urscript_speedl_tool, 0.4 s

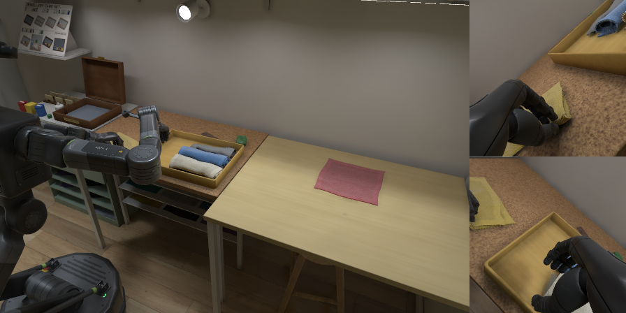R -357 711 1223, -16 99 2, 15 0 99, 50, tips 15 14 125, 21 79 125, 4 80 125, -12 80 122, -27 82 109. L -571 828 1359, 30 93 23, -65 37 -66, 1, tips 16 -37 125, 22 -52 126, 4 -53 126, -12 -47 122, -28 -49 109. Base. Camera 1602, 0 54 84, 100 1 0

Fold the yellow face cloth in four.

speedl(in_tool([0.000, 0.000, 0.000, 0.00, 0.00, 0.00]), a=5) # right
rq_move(123) # right
set_thumb([0.000, 0.000, 0.000]) # right
set_index([0.000, 0.000, 0.000]) # right
set_middle([0.000, 0.000, 0.000]) # right
set_ring([0.000, 0.000, 0.000]) # right
set_little([0.000, 0.000, 0.000]) # right
speedl(in_tool([-0.031, 0.039, -0.017, 0.00, 0.14, 0.31]), a=5) # left
rq_move(255) # left
set_thumb([0.000, 0.000, 0.000]) # left
set_index([0.000, 0.000, 0.000]) # left
set_middle([0.000, 0.000, 0.000]) # left
set_ring([0.000, 0.000, 0.000]) # left
set_little([0.000, 0.000, 0.000]) # left
set_base([0.000, 0.000, 0.000])
